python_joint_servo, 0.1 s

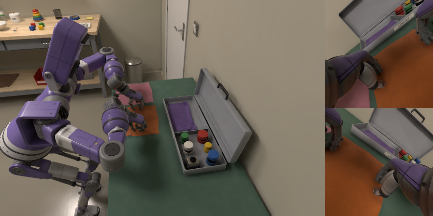R joints 117 39 -86 136 -134 98 -85, 458 -69 815, 2 0 -100, 100 -5 2, 17, tips 15 25 123, 23 57 123, 6 58 123, -10 40 64. L joints 130 51 -99 137 48 -81 88, 469 112 816, 3 0 -100, -100 5 -3, 25, tips 15 -22 124, 24 -63 125, 6 -62 125, -10 -40 66. Torso joints 262. Base. Camera 456 -856 1613, 13 76 -64, 99 -17 0
right.servo_j([2.049, 0.685, -1.500, 2.372, -2.344, 1.719, -1.489])
right.gripper.move(0.017)
right.move_thumb(0.015, 0.025, 0.123)
right.move_index(0.023, 0.057, 0.123)
right.move_middle(0.006, 0.058, 0.123)
right.move_ring(-0.010, 0.040, 0.064)
left.servo_j([2.261, 0.890, -1.722, 2.398, 0.835, -1.420, 1.543])
left.gripper.move(0.025)
left.move_thumb(0.015, -0.022, 0.124)
left.move_index(0.024, -0.063, 0.125)
left.move_middle(0.006, -0.062, 0.125)
left.move_ring(-0.010, -0.040, 0.066)
torso.move(0.262)
base.move(0.000, 0.000, 0.000)

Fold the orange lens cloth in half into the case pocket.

right.servo_j([2.045, 0.685, -1.508, 2.369, -2.361, 1.716, -1.488])
right.gripper.move(0.005)
right.move_thumb(0.016, 0.038, 0.120)
right.move_index(0.023, 0.053, 0.123)
right.move_middle(0.006, 0.054, 0.122)
right.move_ring(-0.010, 0.041, 0.064)
left.servo_j([2.254, 0.889, -1.728, 2.396, 0.820, -1.417, 1.546])
left.gripper.move(0.006)
left.move_thumb(0.016, -0.039, 0.120)
left.move_index(0.023, -0.055, 0.123)
left.move_middle(0.006, -0.054, 0.122)
left.move_ring(-0.010, -0.040, 0.064)
